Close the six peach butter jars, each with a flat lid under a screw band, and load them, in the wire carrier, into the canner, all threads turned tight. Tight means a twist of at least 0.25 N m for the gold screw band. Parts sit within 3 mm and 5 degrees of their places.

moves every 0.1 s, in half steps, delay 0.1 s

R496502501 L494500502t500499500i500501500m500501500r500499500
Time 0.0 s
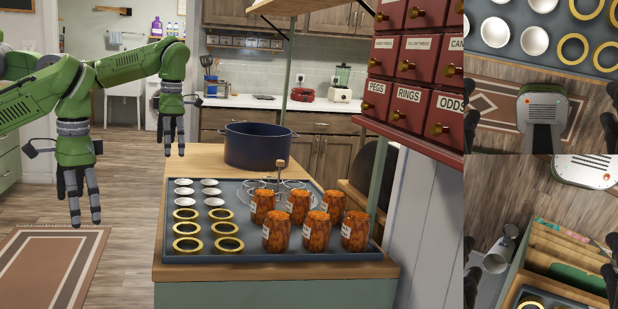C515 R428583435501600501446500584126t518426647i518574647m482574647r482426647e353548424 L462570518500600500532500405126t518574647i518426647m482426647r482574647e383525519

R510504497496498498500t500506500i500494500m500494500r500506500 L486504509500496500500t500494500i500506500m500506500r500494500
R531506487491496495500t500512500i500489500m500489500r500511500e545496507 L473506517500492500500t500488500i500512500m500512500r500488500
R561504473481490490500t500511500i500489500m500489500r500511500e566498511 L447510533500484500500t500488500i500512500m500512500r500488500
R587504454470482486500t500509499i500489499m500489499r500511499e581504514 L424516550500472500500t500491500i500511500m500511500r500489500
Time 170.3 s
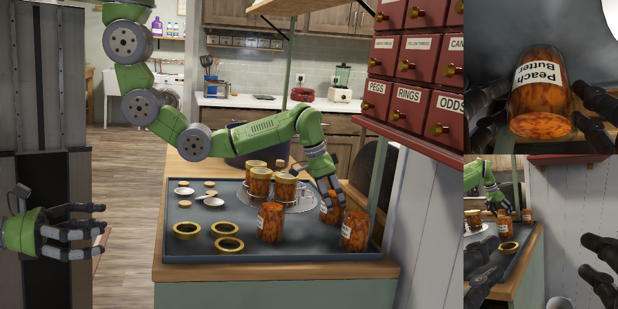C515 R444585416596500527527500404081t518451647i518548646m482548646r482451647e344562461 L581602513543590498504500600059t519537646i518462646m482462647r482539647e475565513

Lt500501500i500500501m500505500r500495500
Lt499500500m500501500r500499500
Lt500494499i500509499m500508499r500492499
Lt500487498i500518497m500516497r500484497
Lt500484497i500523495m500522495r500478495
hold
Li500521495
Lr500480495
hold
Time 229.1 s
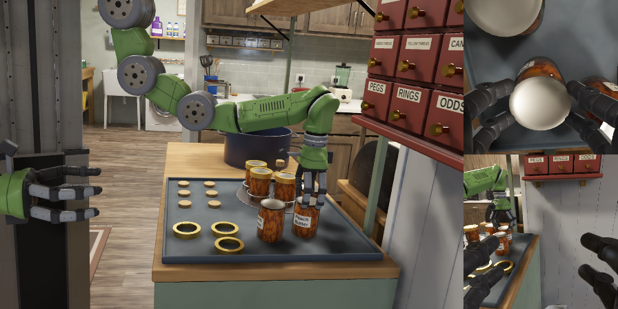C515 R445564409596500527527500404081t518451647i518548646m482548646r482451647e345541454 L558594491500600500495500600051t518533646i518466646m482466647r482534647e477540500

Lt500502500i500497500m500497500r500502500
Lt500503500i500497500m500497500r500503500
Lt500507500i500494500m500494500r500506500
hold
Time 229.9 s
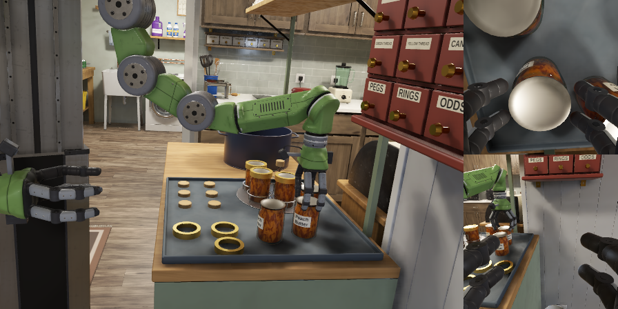C515 R445564409596500527527500404081t518451647i518548646m482548646r482451647e345541454 L557594491500600500495500600066t518541646i518459646m482459647r482541646e477540500

L482460491500504500500
L461448478500512500500
L437454461501522502500
L416478445501528502500
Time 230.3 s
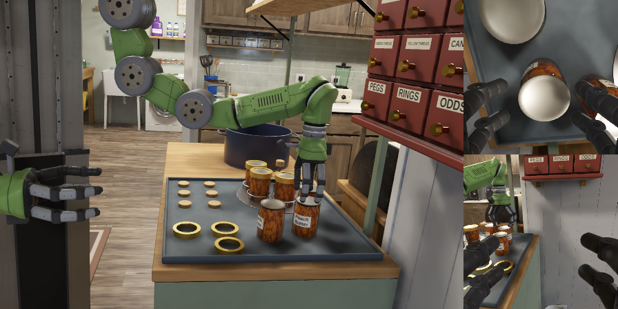C515 R445564409596500527527500404081t518451647i518548646m482548646r482451647e345541454 L553585488501600500501500600066t518541646i518459646m482459647r482541646e472539498

L405494435501534502500
L403500435501538502500
L403502435500538503500
L404502434500540503500
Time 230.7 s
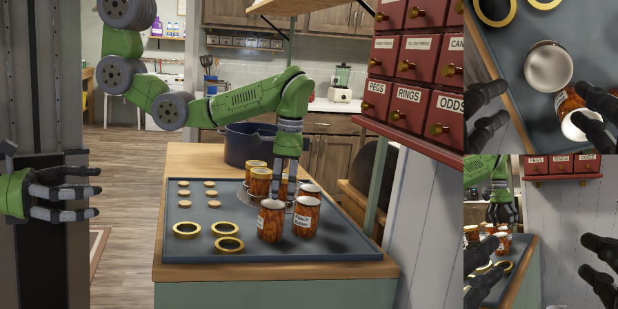C515 R445564409596500527527500404081t518451647i518548646m482548646r482451647e345541454 L536583476501600500523499597066t518541646i518459646m482459647r482541646e460541496

L404502434500542503500
L403502435501544502500
L409500440500542503500
L421500446500538503500
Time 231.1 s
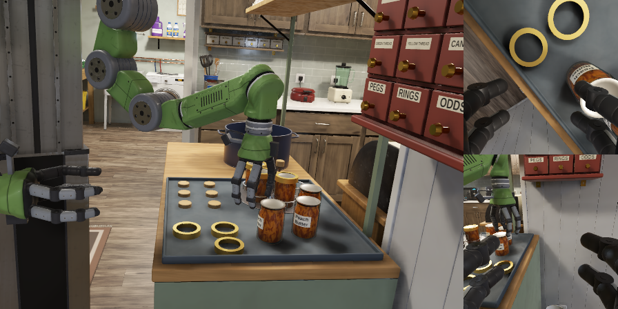C515 R445564409596500527527500404081t518451647i518548646m482548646r482451647e345541454 L514583461501600501555499584066t518541646i518459646m482459647r482541646e445543496

L440502459500528503500
L460502473498518501500
L476502486498510501500
hold
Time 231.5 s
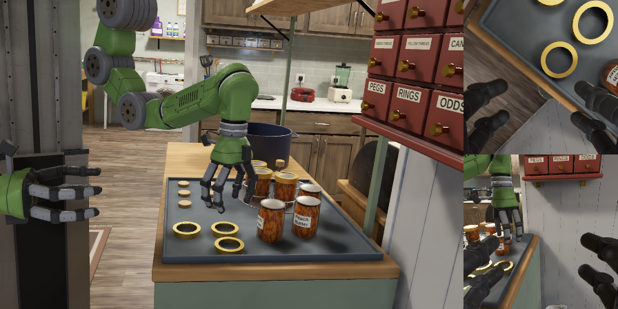C515 R445564409596500527527500404081t518451647i518548646m482548646r482451647e345541454 L504583454501600500569499573066t518541646i518459646m482459647r482541646e441543496

hold
hold
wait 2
L493500498
hold
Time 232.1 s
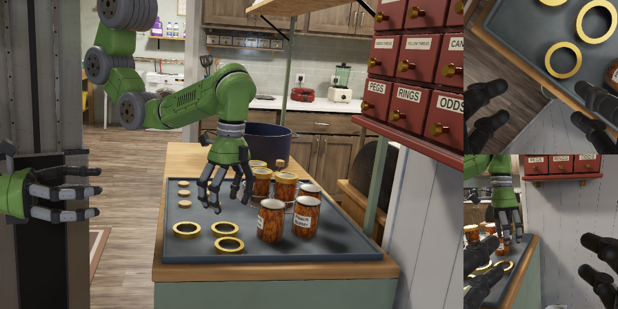C515 R445564409596500527527500404081t518451647i518548646m482548646r482451647e345541454 L503583453500600500570500572066t518541646i518459646m482459647r482541646e441543496

hold
L496500498
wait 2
B497502500
B488509500
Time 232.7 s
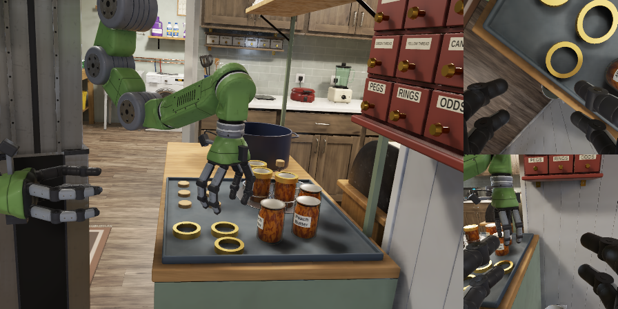C515 R445564409596500527527500404081t518451647i518548646m482548646r482451647e345541454 L503583453500600500570500572066t518541646i518459646m482459647r482541646e441543497

B476519500
B466527500
B459531500
B456533500
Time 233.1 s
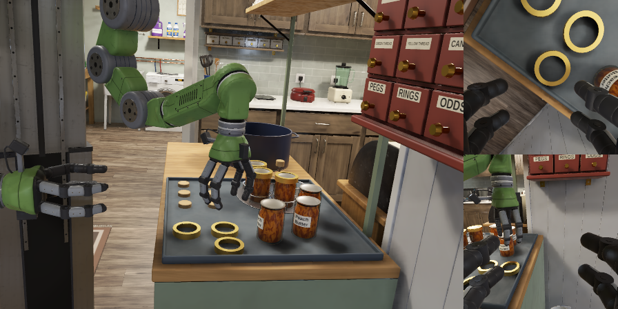C515 R446565421596500527527501404081t518451647i518548646m482548646r482451647e345541473 L504583465500600501570500572066t518541646i518459646m482459647r482541646e442543515

L493498511500502500500 B458533500
B465529501
B475522502
B487512502
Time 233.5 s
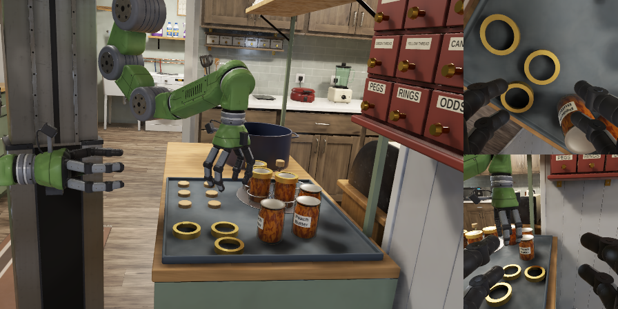C515 R447564443596500527527500404081t518451647i518548646m482548646r482451647e346541489 L505582487500600500571500571066t518541646i518459646m482459647r482541646e442543531

hold
hold
hold
hold
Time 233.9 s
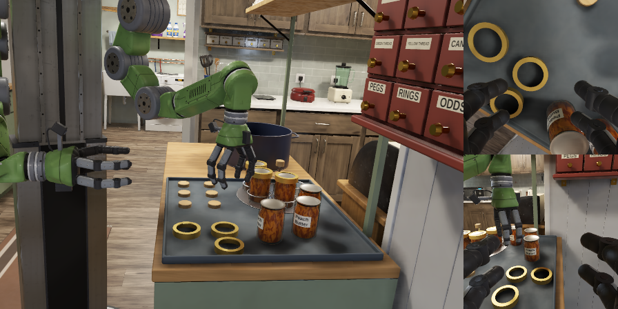C515 R448565446596500527527500404081t518451647i518548646m482548646r482451647e347541493 L506583490500600501570500571066t518541646i518459646m482459647r482541646e443543535

hold
hold
hold
hold
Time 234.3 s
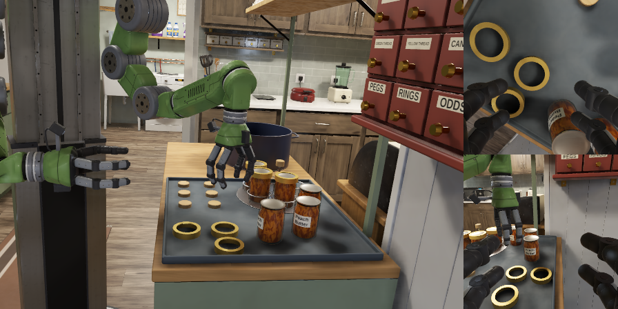C515 R448564447596500527527500404081t518451647i518548646m482548646r482451647e347541494 L506582492500600500570500571066t518541646i518459646m482459647r482541646e443543536

hold
R495502497 L493502495
L489516480t500503500i500497500m500497500r500503500
L485536466
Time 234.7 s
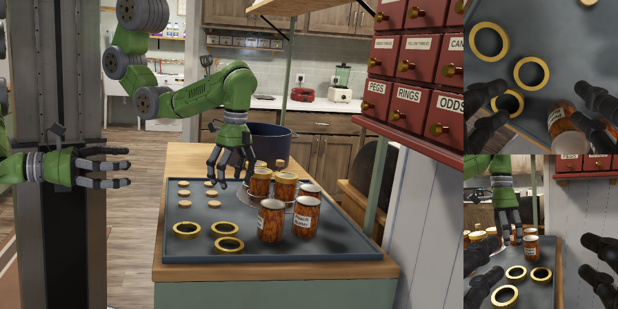C515 R448564446596500527527500404081t518451647i518548646m482548646r482451647e347541494 L506583490500600501570500571066t518541646i518459646m482459647r482541646e443543536

L487562475m500498500
R496500501 L492580491499500498500
L494586499
L496586501
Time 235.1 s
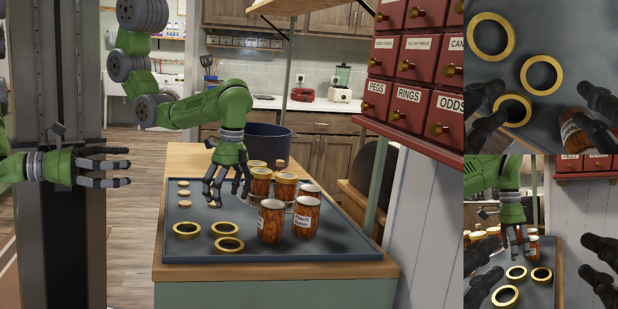C515 R448564447596500527527500404081t518451647i518548646m482548646r482451647e346541494 L504595485500600501570500571071t518544646i518456646m482456647r482544646e443549534

L496578501
L495566504
L495542504
L497522503
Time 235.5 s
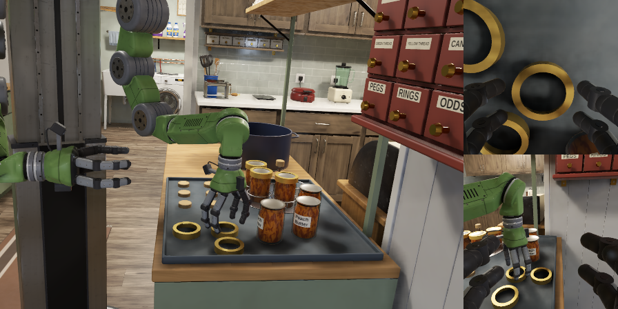C515 R448564447596500527527500404081t518451647i518548646m482548646r482451647e346541494 L504612485500600501570500571072t518544646i518456646m482456647r482544646e442555536

L496508501
L496504501
hold
hold
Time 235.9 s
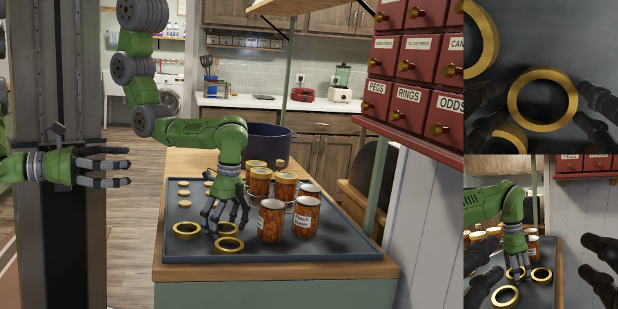C515 R448564447596500527527500404081t518451647i518548646m482548646r482451647e347541494 L504615485500600500570500571072t518544646i518456646m482456647r482544646e441556536

hold
hold
L497500503
L498500504
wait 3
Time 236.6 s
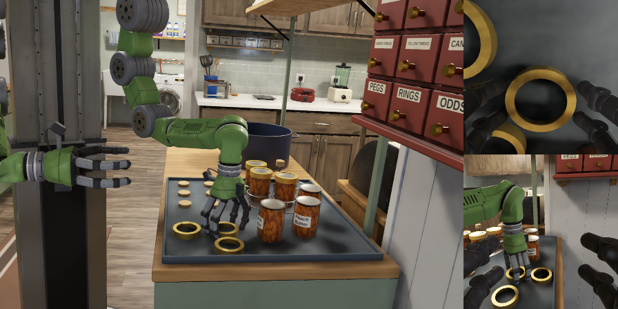C515 R448564447596500527527500404081t518451647i518548646m482548646r482451647e347541494 L504615486500600500570500571071t518544646i518456646m482456647r482544646e441556536

Lt500495500i500505500m500505500r500495500
hold
Lt500495500i500505500m500505500r500495500
Lt500495500i500505500m500505500r500495500
Lt500495500i500505500m500505500r500495500
Lt500500501i500500501m500505500r500495500
Lt500501500m500501500r500495500
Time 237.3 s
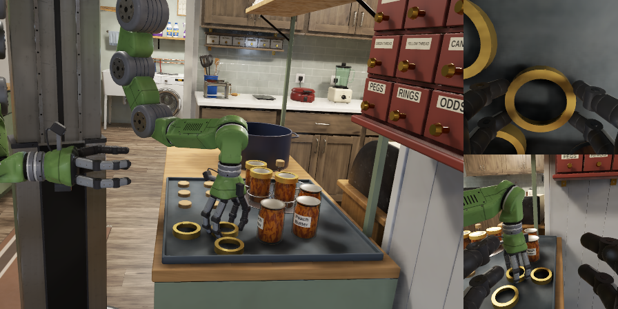C515 R448564447596500527527500404081t518451647i518548646m482548646r482451647e347541494 L504615486500600500570500571062t518539647i518460647m482463647r482536647e441556536

Lt500494499i500509499m500508499r500492499
Lt500482497i500525495m500524495r500477495
Lt500473493i500538488m500537488r500464488
L496492501500496500500t500472492i500540487m500539486r500461486
L500478500500492500500i500539487
L507454499500480500500
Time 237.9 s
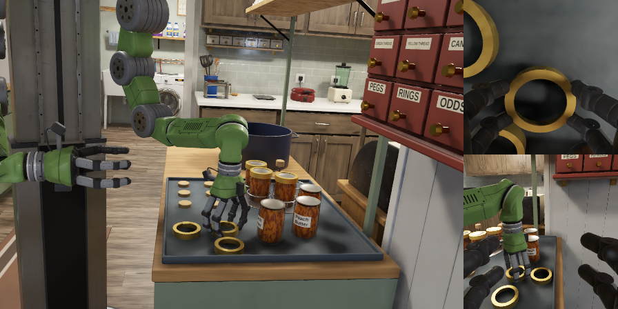C515 R448564447596500527527500404081t518451647i518548646m482548646r482451647e347541494 L505613486500600500568500573056t519536646i518463646m482465646r482534646e442556536

L514428499500466500500
L519408498500456500500
L522402498500450500500
L526414497501438502500
